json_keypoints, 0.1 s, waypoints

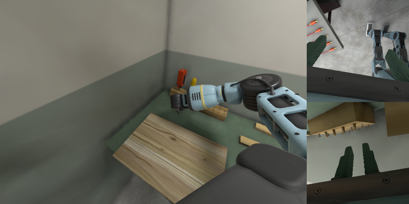R 540 -525 89, 1 -93 -36, 100 3 -5, 18. L 276 310 294, 0 0 -100, -13 -99 0, 110. Base. Head -25 40. Camera 191 -36 531, 69 -32 -64, -42 -91 0
{"right": {"points": [538.7, -413.0, 131.6, 520.5, -525.7, 89.8, 558.8, -524.6, 87.9]}, "left": {"points": [275.9, 310.2, 413.9, 267.9, 245.5, 294.0, 284.2, 374.5, 293.8]}, "base": [0.0, 0.0, 0.000], "head": [-0.434, 0.701]}

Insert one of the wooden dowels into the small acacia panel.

{"right": {"points": [540.4, -415.9, 129.1, 521.2, -528.5, 87.4, 559.5, -528.5, 87.4]}, "left": {"points": [275.5, 310.7, 414.4, 267.1, 245.3, 294.9, 283.7, 374.2, 293.9]}, "base": [0.2, -0.1, 0.001], "head": [-0.420, 0.703]}
